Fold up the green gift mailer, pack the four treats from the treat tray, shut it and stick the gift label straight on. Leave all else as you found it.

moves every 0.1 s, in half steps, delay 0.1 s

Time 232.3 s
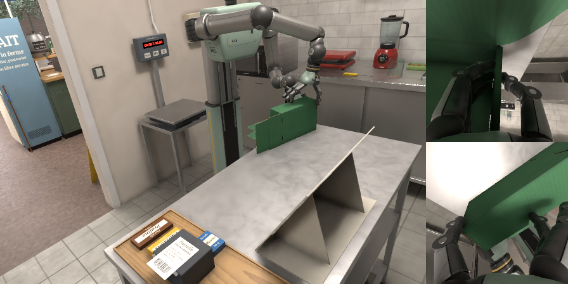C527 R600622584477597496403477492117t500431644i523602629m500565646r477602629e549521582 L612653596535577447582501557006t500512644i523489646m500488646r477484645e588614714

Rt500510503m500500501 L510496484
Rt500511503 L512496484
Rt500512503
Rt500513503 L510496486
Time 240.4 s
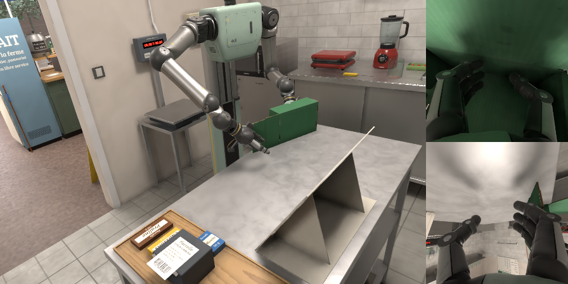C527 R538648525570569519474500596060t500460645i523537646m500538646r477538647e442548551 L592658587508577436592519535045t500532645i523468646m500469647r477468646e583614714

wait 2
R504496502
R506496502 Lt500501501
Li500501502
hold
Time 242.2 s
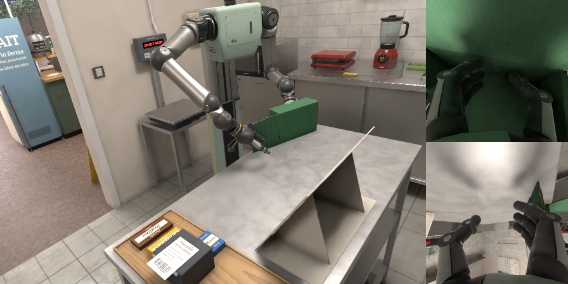C527 R538648525570569519474500596060t500460645i523537646m500538646r477538647e442548551 L592658587507576436592520534045t500532645i523469646m500469647r477468646e583614714

hold
R516498530
R526498556 Lt500501500
R512500558500512500500 Lt500501501
R492498548500524500500
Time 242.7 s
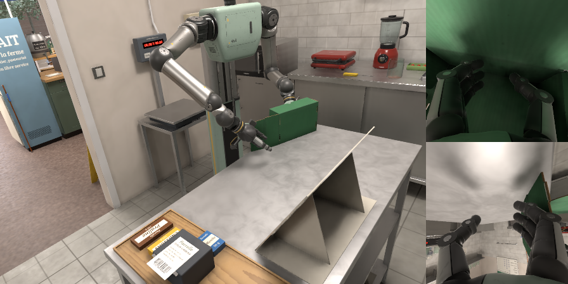C527 R541648534570569517477500597060t500460645i523537646m500538646r477538647e440549552 L592658586507577436592520534045t500532644i523468646m500469647r477468646e583614714

R478498538500532500500
R474498534500536500500 Lt500502501i500503502
R474498536500538500500
R476498538500538498500
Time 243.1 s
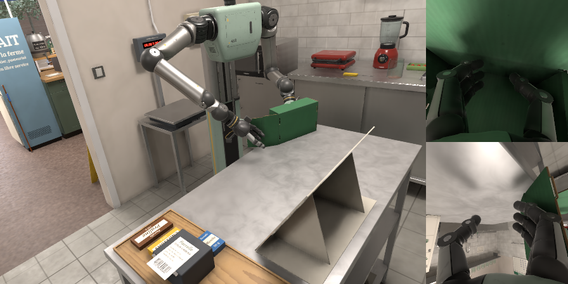C527 R536647541572570498503500600060t500460645i523538646m500538646r477537647e429549559 L592658587508576436592520534046t500533645i523469646m500469647r477468646e584614714

R478500540500538498500
R482500542500538500500
R486500542500538500500
R488500544500538500500r500502500e496514508
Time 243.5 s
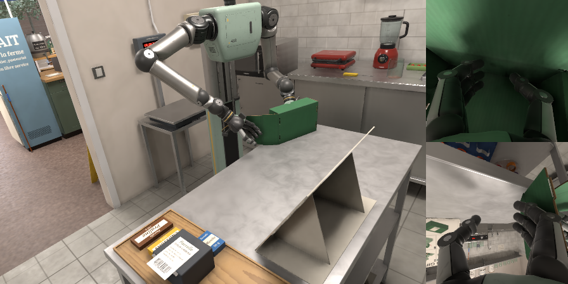C527 R532647549569569478531500595060t500460645i523538646m500538646r477537647e423550563 L591658587507576436592520534046t500533645i523469647m500469647r477468646e583614714

R490500544500538500500
R494500546498538500500
R496502550498536500500
R498502554500534500500
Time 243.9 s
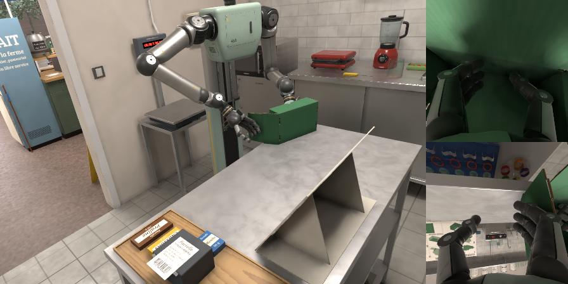C527 R530647558560569460556500583060t500460645i523538646m500538646r477538647e424557564 L591658587507576436592520534046t500533645i523469647m500469647r477468646e583614714

R509502562500524500500
R523502568500512502500
R535502570
R543500564e560578511
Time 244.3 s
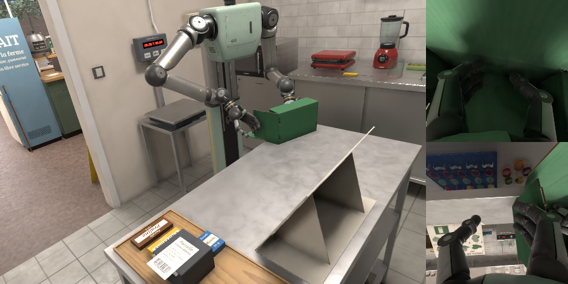C527 R532647570555570454565499576060t500460645i523538646m500538646r477538647e430567566 L591658587507576436592520534046t500533645i523469647m500469647r477468646e583614714

R546502556e564574513 Li500501501
R548502544e560566515
R550500532e556556516
R552500522e554546514
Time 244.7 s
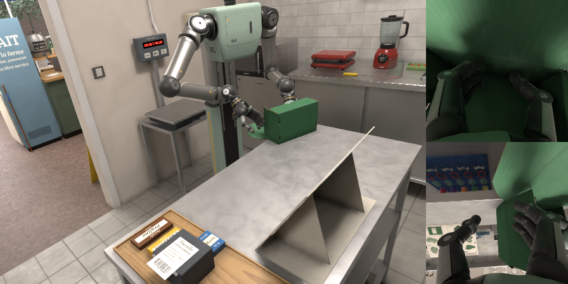C527 R542647582554570453565500576060t500460645i523538646m500538646r477535646e444584569 L592658587507576436592520534046t500533645i523469646m500469647r477468646e583614714

R556500510e552532506
R558498496r500506501e544518496
R556498476r500508501e528496484 L502526502
R544498462e510480478
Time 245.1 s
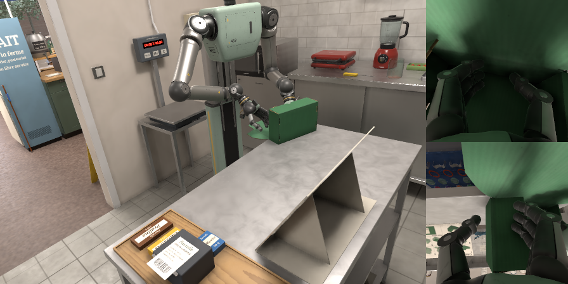C527 R553647582555570453565500576060t500460645i523538646m500538646r477537646e453588569 L592658587507576436592520534045t500532645i523469646m500469647r477468646e583614714

R532498452500502500500r500506500e498476478 L500526502
R520500452500508500500r500503500e498484486
R514500458500520500500
R510500470500530500500r500499500
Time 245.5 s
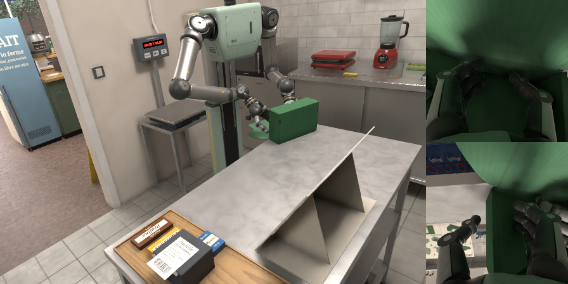C527 R557647573551570449570500571060t500460645i523538646m500538646r477543646e455586566 L592658587508576436592520534045t500532645i523468646m500469647r477468646e584614714

R506500484500526500500r500497500 Li500503502
R504500490500516500500r500495500
R504500492500510500500e534514508
R506500492500510500500r500494501e526530524 L500526502504500498500
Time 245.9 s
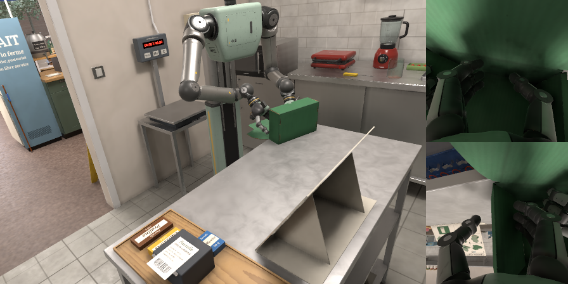C527 R558647571544570443579500561060t500460645i523538646m500538646r477542646e465590567 L592658587507576436592520534045t500532645i523468647m500469647r477468646e583614714

R504502492500512500500r500494500e516540538 Lt500503501
R514498502500508498500r500494500e501556566
R520496506500506496500r500494500e481578608
R500502494500510500500e465584640 Li500503501
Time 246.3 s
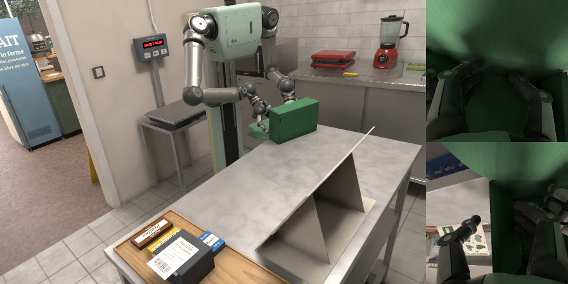C527 R560647571542570442582498557060t500460645i523538646m500538646r477538646e466597575 L592658587507576436592520534045t500532645i523469647m500469647r477468646e583614714

R482508484498512504500e471554606
R484506486e488518546
hold
hold
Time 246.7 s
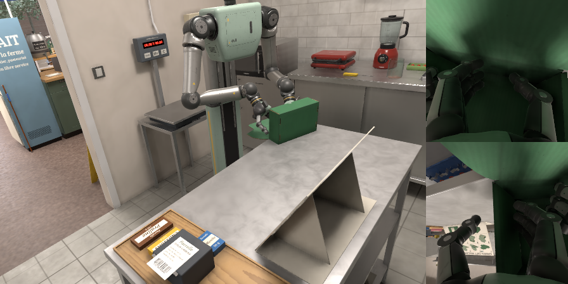C527 R558647569538570439585500552060t500460645i523538646m500538646r477539647e461609595 L592658587507576436592520534045t500532645i523468647m500469647r477468646e583614714

hold
R502498494488496492500t500502500i500498500m500498500r500498500e480502510 Li500504501
R506496490476492484500t500505500i500495500m500495500r500499499e462500520 Lt500504501
R506492490470492480500e458498524
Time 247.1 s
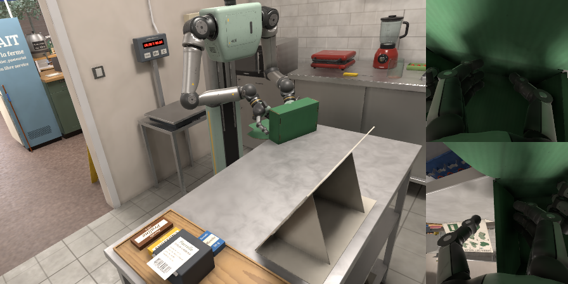C527 R558647568543562434584500555057t500462645i523536646m500537646r477540647e457609597 L592658587507576436592520534045t500532645i523469647m500469647r477468646e583615714

R508490490470492478500t500505500i500495500m500495500r500499500e462496522 Li500504500
R508492490472490478500t500505500i500495500m500499500r500499500e470494510
R510492488472490478500t500505500i500495500m500500501 Lt500503500
R510490488470490476500t500505500i500495500m500500501
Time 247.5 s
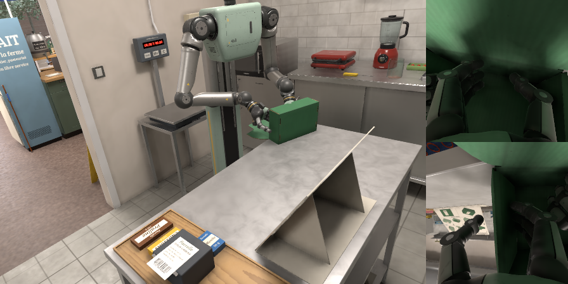C527 R560645566555540426580500560051t500467645i523531646m500535647r477540647e450608600 L592658587508576436592520534046t500532645i523469646m500469647r477468646e583614714

R508492490474490478500t500505500i500501500m500499500
R506496490484494486500t500505500m500499499
R504498488t500505500 Li500504501
R502498490t500505500
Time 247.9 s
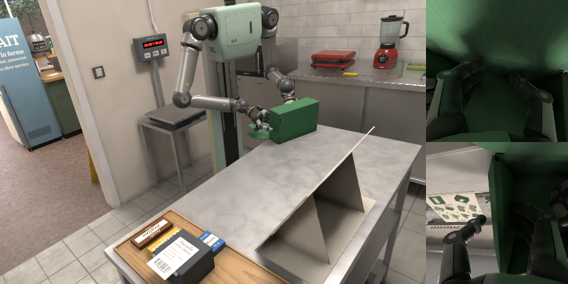C527 R561643565561525425577500563046t500472645i523534646m500535647r477540647e449607600 L592658586507576436592520534046t500533644i523469646m500469647r477468646e583614714

R500498492t500505500i500499500
R498498494t500505500i500499500m500500501
R498498496t500505500i500499500m500500501
R498498498t500505500i500499500m500499500 Lt500504501
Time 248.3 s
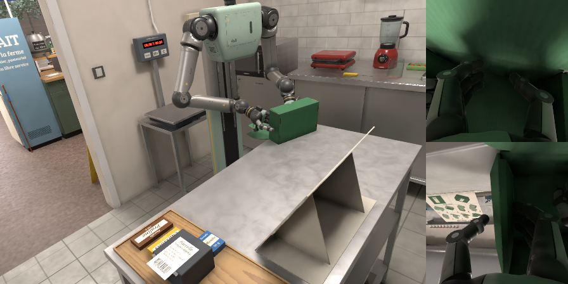C527 R560643564561525425577500563042t500478645i523535647m500537647r477540647e448607599 L592658586507576436592520534046t500533644i523469646m500469647r477468646e583614714

R498498498t500505500i500499500m500499499
Rt500505500i500499500
R498500500t500505500i500499500m500499500
R498500500t500505500i500499500m500499500 Lt500504502
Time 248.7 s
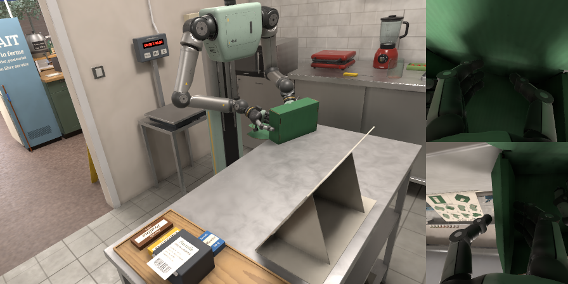C527 R560643564561525425577500563038t500482645i523537647m500538647r477540647e448607599 L592658586507576436592520534046t500533644i523469646m500469647r477468646e583614714

R498500500t500505500i500499500m500499500
R498500500t500505500i500499500m500499500
R498500502t500505500m500499500 Li500505501
Rt500505500i500499500m500499500
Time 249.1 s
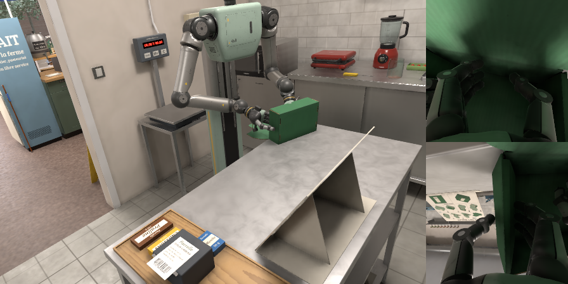C527 R559643565561524425578500563033t500488645i523538647m500539647r477540647e447607599 L592658587508576436592520534045t500532645i523468647m500469647r477468646e584614714

Rt500505500m500499500
Rt500503500 Li500505501
Rt500507497i500495499m500495500r500495500
Rt500517490i500488498m500488498r500488499 Lt500504501
Rt500526483i500482496m500482497r500482497
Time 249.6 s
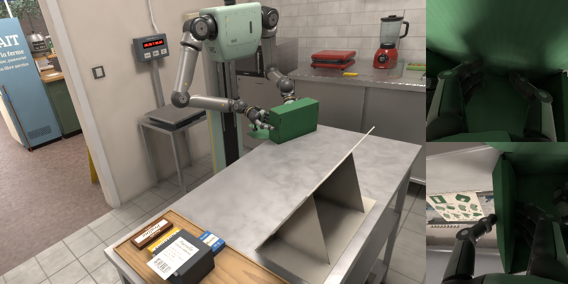C527 R559643565561524425577500563030t500492645i523538647m500539647r477540647e447606599 L592658587508576436592520534046t500533645i523469647m500469647r477468646e584614714

hold
R504500504500498500500t500524485i500484497m500486497r500487498
R504500504i500485497 Lt500504500
hold
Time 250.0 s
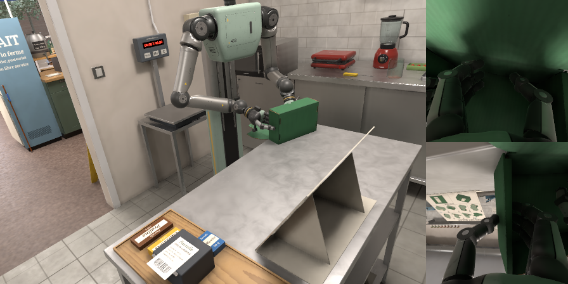C527 R558643564561524425577500563018t500497642i523531646m500532646r477532646e447606599 L591658586508576436592520534046t500533645i523469647m500469647r477468646e583614714

hold
hold
R504500502
Lt500503501
Li500503501
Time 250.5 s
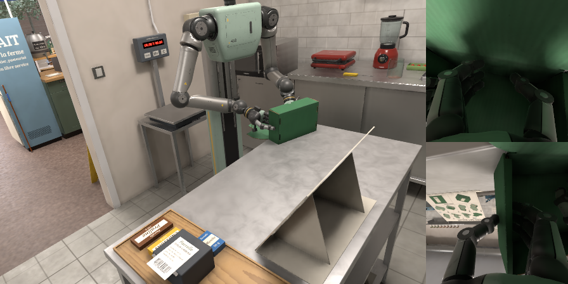C527 R558643564562524425577500564017t500497642i523531646m500532646r477532646e447606599 L591658586507576436592520534046t500533645i523470647m500469647r477468646e583614714

Lt500502501
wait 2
R502498502500490500500
R500498500500480500500t500523486 Li500503501
R500498500500474500500
R498498500500472500500
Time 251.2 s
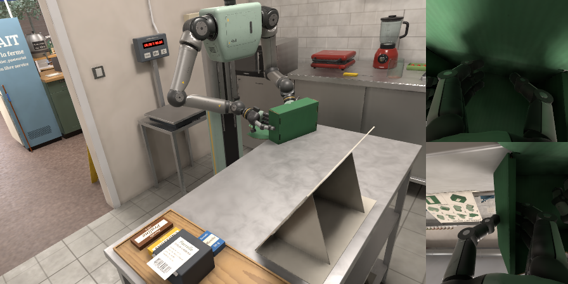C527 R558643564568524431571500570016t500498642i523532646m500532646r477531646e444603595 L592658586507576436592520534046t500533645i523469647m500469647r477468646e583614714

R498498502500472500500t500520488i500484496m500487497r500489497
R500498504500474500500t500520488i500482496m500485497r500489497
hold
R502496506500492500500t500519489i500482495r500491498 Lt500502501i500503501
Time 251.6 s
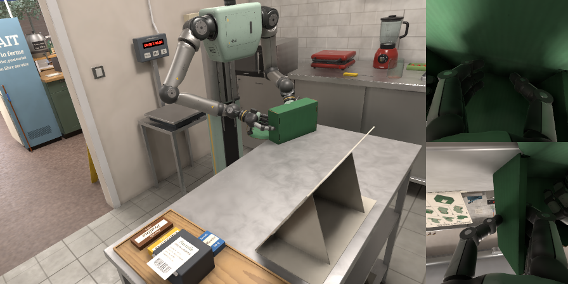C527 R557643563579524443558500581008t500502641i523529646m500527646r477526645e437595587 L592658586507577436592520534046t500533645i523469647m500469647r477468646e583614714

hold
hold
Rt500519489i500483495m500490497r500492498
hold
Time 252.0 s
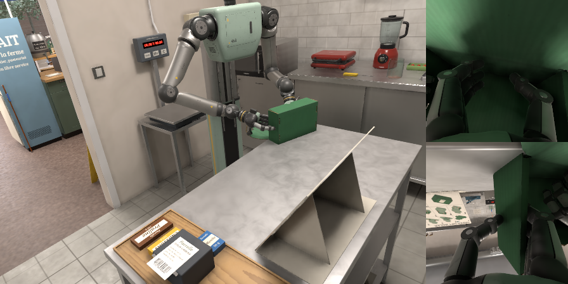C527 R557643563579524444557500582004t500503641i523527646m500525646r477523645e436594586 L592658586507577436592520534046t500533645i523469647m500469647r477468646e583614714

hold
R504496508502508500500
R504496510502518500500e524528522
R506496510500522500500
R506498508500522500500
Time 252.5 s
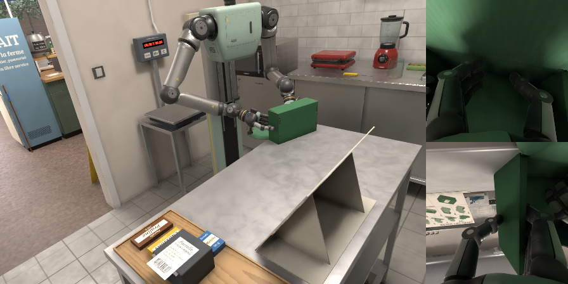C527 R557643563575524439563500577004t500503642i523527646m500525646r477523645e438597589 L592658586507577436592520534046t500533645i523469647m500469647r477468646e583614714

R506498506500524500500
R506498504500524500500 Li500502501
R504498504500514500500i500486496r500491497
Ri500485496m500489497r500489497
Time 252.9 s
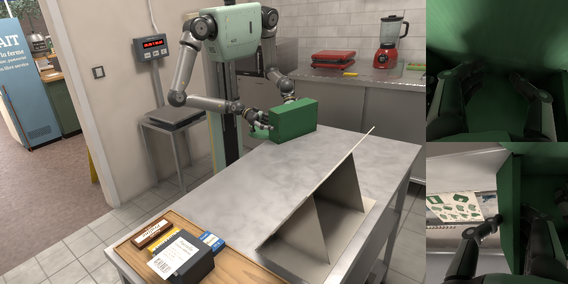C527 R557643564562524426577500564004t500503643i523525646m500524645r477523645e445605598 L592658587507576436592520534046t500532645i523469647m500469647r477468646e583614714

hold
Li500503501
hold
hold
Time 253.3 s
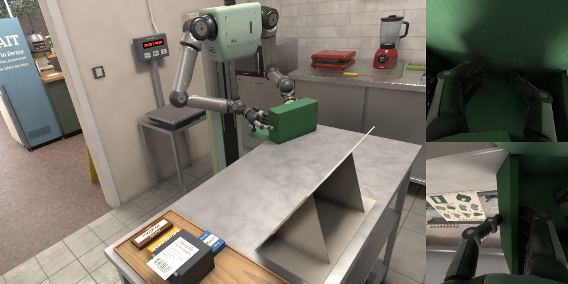C527 R557643564562524425577500564004t500503643i523525646m500524645r477523645e446605598 L592658587507576436592520534045t500532645i523468646m500469647r477468646e583614714

R504498502500512500500t500515491i500488497m500492498r500492497e516520532
R504498504500524500500t500512494i500490498m500494499r500493498e533536566
R504498504500528500500t500509495i500492498m500495499r500494498e541538580 Li500503501
R502498502500526500500t500508496i500494499m500497500r500495499e541530576 Lt500503500
